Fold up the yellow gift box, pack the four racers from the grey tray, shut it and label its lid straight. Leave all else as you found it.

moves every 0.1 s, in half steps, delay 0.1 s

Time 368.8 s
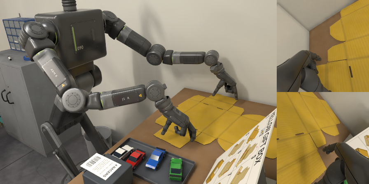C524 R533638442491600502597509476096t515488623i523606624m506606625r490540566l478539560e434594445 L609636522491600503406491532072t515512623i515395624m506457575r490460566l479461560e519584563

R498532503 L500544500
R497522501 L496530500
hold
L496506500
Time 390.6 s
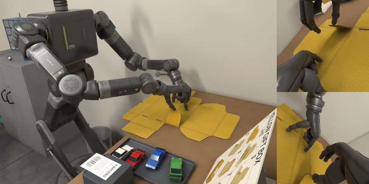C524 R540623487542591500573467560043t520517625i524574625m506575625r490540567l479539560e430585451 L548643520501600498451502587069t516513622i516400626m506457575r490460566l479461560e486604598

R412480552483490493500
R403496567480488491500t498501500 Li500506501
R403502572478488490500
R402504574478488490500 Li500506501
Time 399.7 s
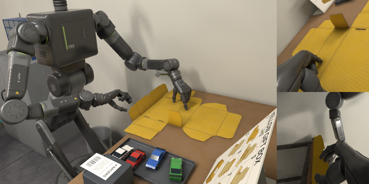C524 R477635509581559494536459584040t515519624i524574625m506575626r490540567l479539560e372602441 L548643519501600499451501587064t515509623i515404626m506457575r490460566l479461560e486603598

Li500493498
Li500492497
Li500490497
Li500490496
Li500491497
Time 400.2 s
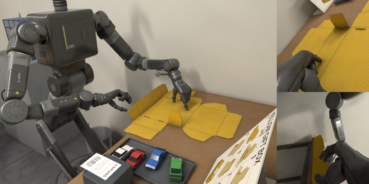C524 R477635509581559494536459584040t515519624i524574625m506575626r490540567l479539560e372602441 L548643519501600499451501587066t515509623i515398625m506457575r490460566l479461560e486603598

Li501494497
hold
Li500499500
Li499501500
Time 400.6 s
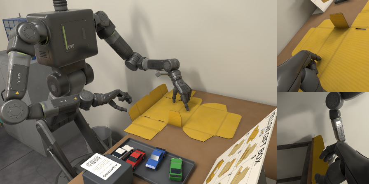C524 R477635509581559494536459584040t515519624i524574625m506575626r490540567l479539560e372602441 L548643519500600500451500587069t515509623i516393623m506457575r490460566l479461560e486603598

hold
hold
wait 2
R502498497502498501500
R508494482512492502500
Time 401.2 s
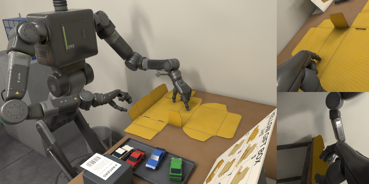C524 R477635509581559494536459584040t515519624i524574625m506575626r490540567l479539560e372602441 L548643519500600500451500587069t515509623i515394623m506457575r490460566l479461560e486603598

R512488466525484505500
R519484453535478508500
R518484451536476509500
R524484452536478509500
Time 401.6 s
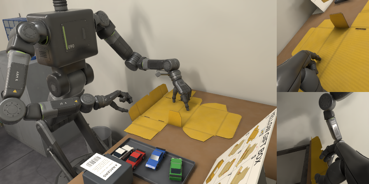C524 R478634505580560505531451582040t515519624i524574625m506575626r490540567l479539560e373598436 L548643519500600500451500587068t515509623i515394623m506457575r490460566l479461560e486603598

R529482452535480510500
R543476455533486514500
R557470459528492516500 Li501501501
R570470477518496512500
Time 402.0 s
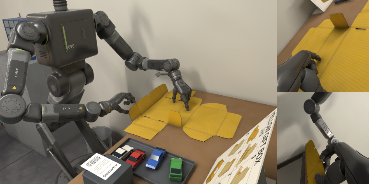C524 R482631497573561531524435572040t515519624i524574625m506575626r490540567l479539560e379592431 L548643519500600500451500587069t515509623i515394623m506457575r490460566l479461560e486603598

R574474498
R571480525
R562486546t498502500
R540492564
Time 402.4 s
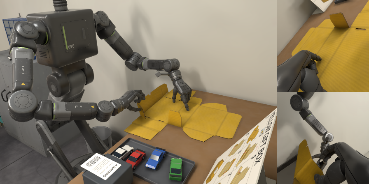C524 R497626495568562539527429565042t516518624i524574625m506575626r490540567l479539560e392590430 L548643519500600500451500587069t515509623i515395624m506457575r490460566l479461560e486603598

R521498573
R499508572t499503500
R486514570500500500500
R476522560
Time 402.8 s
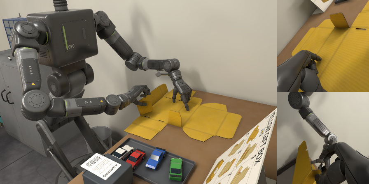C524 R502625507568562539527429565041t514519624i524574625m506575626r490540567l479539560e399593435 L549643519500600500451500587069t516509623i516395624m506457575r490460566l479461560e486603598

R475524550t501502500
R481518530
Rt502501500
hold
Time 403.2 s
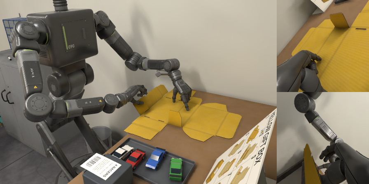C524 R498629517568562539527429565039t513520624i524574625m506575626r490540567l479539560e397598440 L549643519500600500451500587068t516509623i516395624m506457575r490460566l479461560e486603598

Rt503500500
Li499500500
hold
Rt503499500
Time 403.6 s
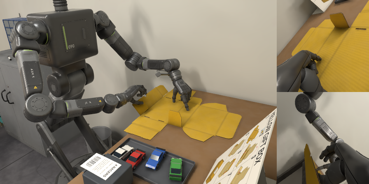C524 R497629517568562539527429565039t514521624i524574625m506575626r490540567l479539560e397598440 L549643519500600500451500587068t516509623i516395624m506457575r490460566l479461560e486603598

R497500501t503499501
hold
hold
hold
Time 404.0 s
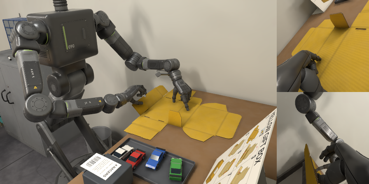C524 R497629517568562539527429565040t515520625i524574625m506575626r490540567l479539560e397598440 L548643519500600500451500587068t516509623i515395624m506457575r490460566l479461560e486603598

Rt501499500 Li500499500
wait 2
R514480478t501497499i500501500
R527460456t501491499i500507500m500506499 Li501499500
R529436440t501489499i500507500m500507499
R512428445499500502500t500493500i500506500
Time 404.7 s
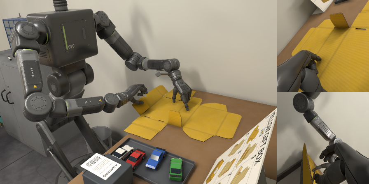C524 R498628515568562539527429565041t516519624i524575625m506575626r490540567l479539560e398595438 L548643519500600500451500587068t516509623i515395624m506457575r490460566l479461560e486603598

R483440452488504500500t499499500
R458464456475506500500
R438490463464508498500
R432502469462510499500 L493518505497498498500
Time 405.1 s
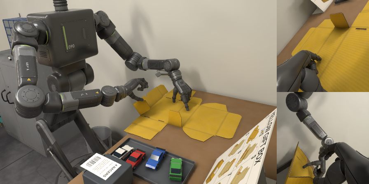C524 R498616504569565533529434570056t516511624i524582625m506582625r490540567l479539560e397583427 L549643519500600500451500587069t516509623i516394624m506457575r490460566l479461560e486603598

R432512474459512500500 L500512504497494498500i499500500
R435518473459512500500 L507508504
R441526474462514499500e486458476 L512506495497502498500
R447534475463516497500e486478488 L513508484497514498500
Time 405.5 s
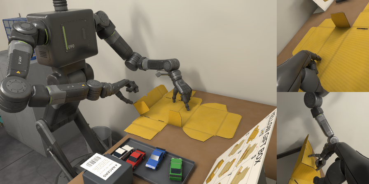C524 R485618497571570510534454582055t515512624i524582625m506582625r490540567l479539560e391572419 L549643520500600500449500586069t517509623i515394624m506457575r490460566l479461560e486603598

R455542477463520496500e488502498 L509512484497514498500
R460548478465524497500e485526510 L505516491t498497500
R466556479468526496500e486544517 L499518497
R470560479467526493500 Lt496495501i501500500
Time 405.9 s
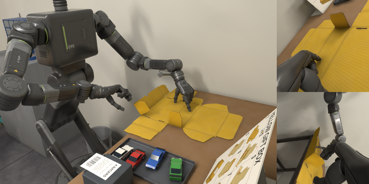C524 R476625492572568484544473586055t515512624i524582625m506582625r490540567l479539560e388571418 L551643517500600500455501589073t521513622i514394624m506457575r490460566l479461560e489602595

R475562479467526493500
R477562480467526493500 Lt496494501
R477562480469528494500 Lt495494501
R475564479469528494500e495558543 Li502500500
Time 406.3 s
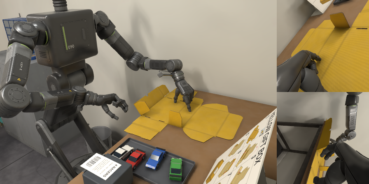C524 R470636487570559459557489581055t515512624i524582625m506582625r490540567l479539560e386582423 L551644517500600500454501589074t520514621i514394624m506457575r490460566l479461560e489602595

R476564477467528493500e497556546 Lt495494501
R476564477467526493500e498554549 Lt494494501
R475564479469526494500e496556553 Lt494494501
R477558480472526493500e497550551 Lt493494501i501502501
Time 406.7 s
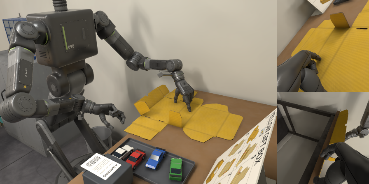C524 R466646482563547438569501572055t515512624i524582625m506582625r490540567l479539560e385593432 L551644517500600500454500589073t519514622i515394623m506457575r490460566l479461560e489602595

R486540488480518496500 Li501504501
Lt493494501i501505502
R501504498 Lt493494501i501506502
Lt493494501i501506502
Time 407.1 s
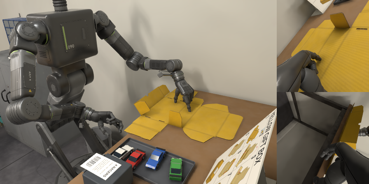C524 R461655479555533423579509561055t515512624i524582625m506582625r490540567l479539560e384600439 L551644517500600500454501589073t518514622i515395623m506457575r490460566l479461560e489602595

Lt492493501i501507502
Li501507502
Li501508502
R505498498 Li501508502
Lt493493500i501509502
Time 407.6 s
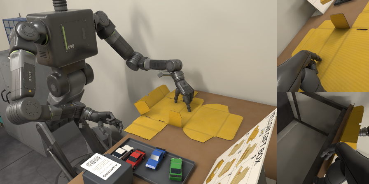C524 R461655478555533423579509561055t515512624i524582625m506582625r490540567l479539560e384600439 L551643517501600499454501589072t516514622i515397624m506457575r490460566l479461560e489602595

Lt493493500i501509502
L500518504500502500500i501509502
Lt494494501i501509502
Li501510502
L499518506
hold
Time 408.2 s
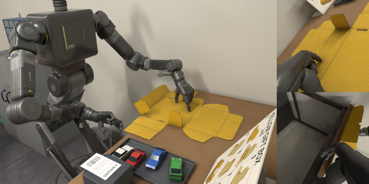C524 R462655478555533423579509561055t515512624i524582625m506582625r490540567l479539560e384599439 L551643516501600498455502589069t514513622i516400625m506457575r490460566l479461560e489602595

Lt496494501
hold
hold
Lt497496500i500508502
hold
hold
Lt498496501
hold
hold
Lt499495501
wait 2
Lt499496501
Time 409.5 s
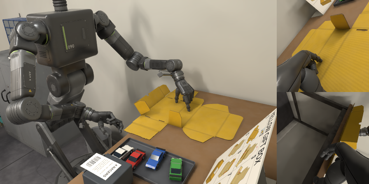C524 R462655478555533423579509561055t515512624i524582625m506582625r490540567l479539560e384599439 L551643517501600498455502589068t514512622i516401626m506457575r490460566l479461560e489602595

Lt500496501
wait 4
Lt500496500i499507501
hold
hold
Lt501496501
hold
hold
hold
Lt502496501
hold
hold
hold
R526500478500496500500
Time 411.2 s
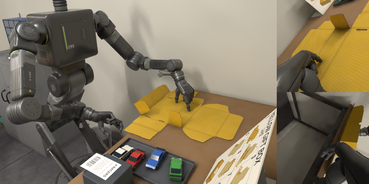C524 R462655478555533423579509561055t515512624i524582625m506582625r490540567l479539560e384599439 L551643517501600498456502590068t515511622i515401625m506457575r490460566l479461560e489602595

R549500456500494500500
R567498441500492500500
R562496445500492500500e524468472
R544484463500494500500
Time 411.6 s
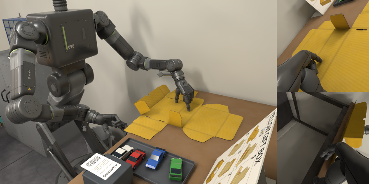C524 R470655471558533426577509564055t515512624i524582625m506582625r490540567l479539560e386596436 L551643517501600498456502590067t515511622i515402625m506457575r490460566l479461560e489602595

R521468482501496503500
R507438499507498508500 Lt502497500
R507410504510500515500e504454461
R514390512517500523500e522442457
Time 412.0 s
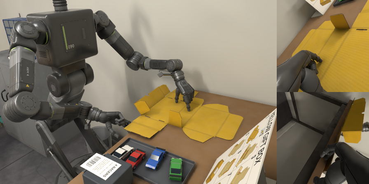C524 R474650468559535427575510565055t515512624i524582625m506582625r490540567l479539560e388591431 L551643517501600498456502590067t515511622i515402625m506457575r490460566l479461560e489602595

R521386521520500530500e540436461
R527394529524500534500e556434469
R532404534526498535500m500500501e566434480 Li501507502
R537420537529498534500e571434487
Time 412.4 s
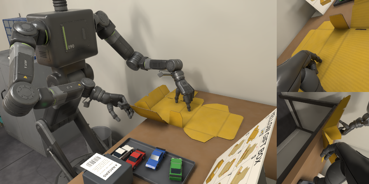C524 R477628472550556434572515568055t515512624i524582625m507581625r490540567l479539560e394580423 L552643517501600498455502590067t516511622i515402625m506457575r490460566l479461560e489602595

R540432536529498534500e570436493
R544442536531498535500m499501500
R547452535531498535500 Li501506501
R550462534531498535500 Li501505501
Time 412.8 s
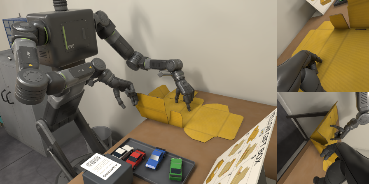C524 R483617479537577447567518572055t515512624i524582625m507581626r490540567l479539560e407568422 L552643517501600498455502589067t516511622i515402626m506457575r490460566l479461560e489602595

R549470532531498535500m499501500
R549476532532498534500 Li501505501
R545482530528498532500 Li501504501
R530488521521500521500
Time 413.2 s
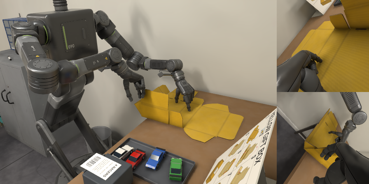C524 R492612486519592464561517577055t515512624i524582625m506582626r490540567l479539560e418560424 L552643517501600498455502589067t516511622i515402626m506457575r490460566l479461560e489602595

R513494510
R502500501503500502500
hold
R500500500m501501499
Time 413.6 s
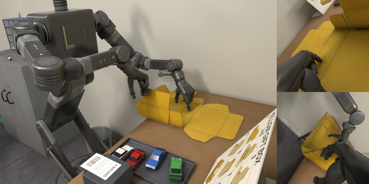C524 R494611488512595471560516578055t515512624i524582625m506582626r490540567l479539560e422558427 L552643517501600498455502589067t517511622i515402626m506457575r490460566l479461560e489602595

Li501503501
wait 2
R498500499 Li500502500
hold
Rm500501501 Li500501500
hold
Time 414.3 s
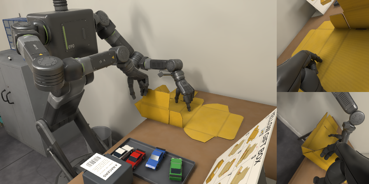C524 R494611488512595471560516578055t515512624i524582625m506582625r490540567l479539560e421559426 L552643517501600498455502589067t516511622i515401625m506457575r490460566l479461560e489602595

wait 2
R481482473t500499500i500501500 Lt500494503i500504502
R466464454t500493500i500507500m500507500 Lt499484503i500509501
R480442457507504499500t500488500i500512500m501515499 Lt499480502i500512500
R511436488516508500500t500484500i500512500m501522498 Lt499482502
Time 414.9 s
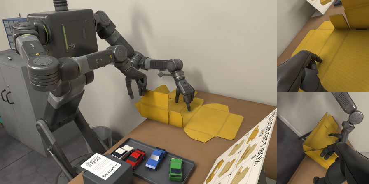C524 R492609486513595470560516578056t515511624i524582625m506583626r490540567l479539560e417557423 L552643517501600498455502589067t517511623i515402626m506457575r490460566l479461560e489602595

R547440526523516499500t500484500i500515500m500524498 Lt499483501i500512500
R566456550526524498500t500487499i500513499m499514499 L498518503t499485501i500513500
R571476565524530497500m499503501e557506538 L503492511499490502500i500513500
R567494569523534497500m500496501 L508466518498478503500t500486500i501507500
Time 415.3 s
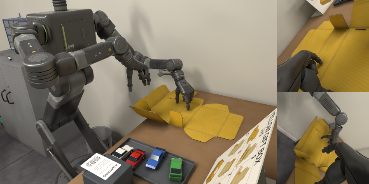C524 R496598487511598482567506574096t515490624i524603625m507610624r490540567l479539560e420555424 L551643517500600499455501589054t515502624i514410625m506457575r490460566l479461560e489602595

R560502572521536496500m500496501 L514456524497468510500t500488500i500506500
R554504571522536494500 L519462524497464514500t501495500i501507500m500500499l500500499
R552502570522536494500 L522476526497462517500t501484498i502521497m500500497r500500497l500500498
R553508569522536494500 L523482524497462517500t500499500i500501500m500499500r500501500l501500500
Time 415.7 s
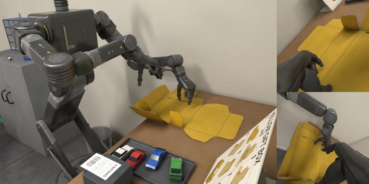C524 R509597501510599494582495557096t515487623i524605624m506607625r490540567l479539560e430558433 L554637521495600498441499580034t515487624i515420625m506457574r490460566l479461560e489601596

R548528561519532495500 L525484525497462517500i499494501m500500501r500500501l500500501
R539556549515526497500 L525484525497462517500l500500501
R522582531508516498500 L528484524497462517500
R507598513504508497500e491552525 L526484524497464517500
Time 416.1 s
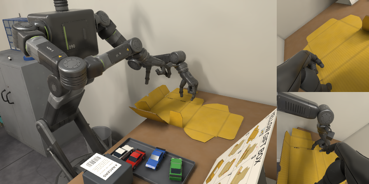C524 R517601512512599503591487539096t515488623i524606624m506606625r490540567l479539560e436566444 L558635525486599494425493566030t515484624i515423625m506456574r490460566l479461560e490601595

R498606499 L523486524499464518500
R495610497 L523484524499464518500
R497610498 L525486525497464517500
R497602501 L527486526497464517500
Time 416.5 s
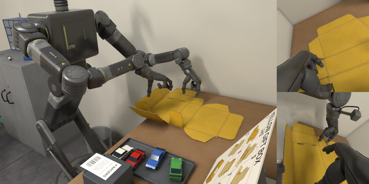C524 R520622514513599505593486534096t515488623i524606624m506606625r490540567l479539560e434576448 L563632530475596487411483543032t515486624i515421626m506457574r490460566l478461560e493599593

R497568501 L524486527497462517500
L525484525499462518500
R497502498 L524486527499462518500
R497498498 L523484524499464518500
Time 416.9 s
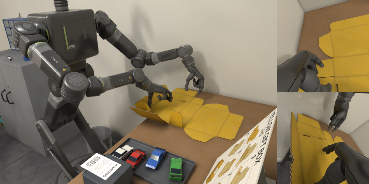C524 R520636515514599505593486534096t515488623i524606624m506606625r490540567l479539560e431583452 L568630535469592478406473521032t515486624i515421626m506457574r490460566l478461560e495597591

L522486526497464517500
L524486527497464517500
L524486527497462517500
L523486524497464517500
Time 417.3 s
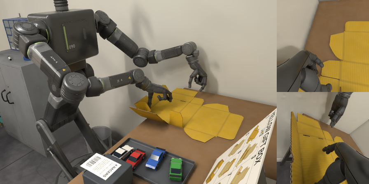C524 R520637514514599505593485534096t515488623i524606624m506606625r490540567l479539560e431583452 L573627539464588469408462499032t515486624i515421626m506457574r490460566l478461560e499594589

L515490515499476511500
L503494506
hold
hold
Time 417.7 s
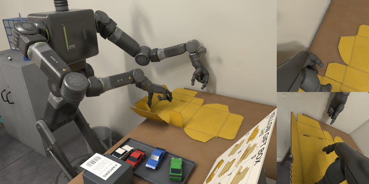C524 R520637514514599505593486534096t515488623i524606624m506606625r490540567l479539560e431583452 L576626542463584461412454484032t515486624i515421626m506457574r490460566l478461560e501591587

hold
hold
hold
R497496498
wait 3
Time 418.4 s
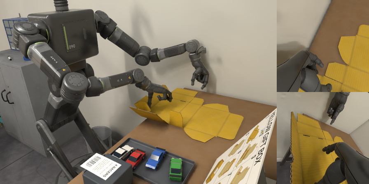C524 R519636514514599505593486534096t515488623i524606624m506606625r490540567l479539560e431583451 L576626542463585462412455484032t515486624i515421626m506457574r490460566l478461560e501592587

R498508499502498497500 L503528506500498500500
R497520496503496495500 L508558511500496500500
R498530495502496492500 L506576510
R499526497502498492500 L497562501500498500500
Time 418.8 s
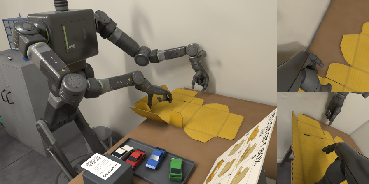C524 R520638514515599506592484535096t515488623i524606624m506606625r490540567l479539560e430584451 L577631543463585461412454484032t515486624i515421626m506457574r490460566l478461560e501592587

R498516499 L485536485
L473514474
L471500466
Rt500502501 L470498467
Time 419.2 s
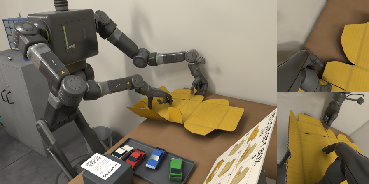C524 R520641514518598507591481536096t515487623i524606624m506606625r490540567l479539560e429586452 L575640541464585461413454483032t515486624i515421626m506457574r490460566l478461560e498595586

L479498477
hold
hold
hold
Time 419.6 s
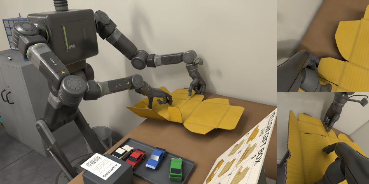C524 R520641514518598507591481536096t515487623i524606624m506606625r490540567l479539560e429586452 L572640538464585461413455483032t515486624i515421626m506457574r490460566l478461560e496597585

R505488498495490504500
R514478499489480508500e545442497
R525478500484468507500 Li501500499
R526490503484464505500
R529498502483460502500t500499500e544458527
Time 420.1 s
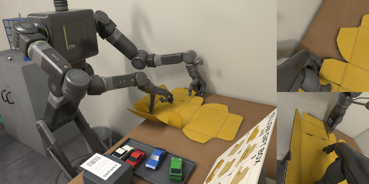C524 R522639514513599503588487546096t515488623i524606624m506606625r490540567l479539560e435578452 L572640537464585461413454483032t515486624i515421625m506457574r490460566l478461560e496597585

R529500502484460500500e534482537 Li500499500
R529500502484460500500e529492546
R526506503486460501500 L497494498501502498500i499499501
R518524501487470502500 L493478487508510493500i499500501
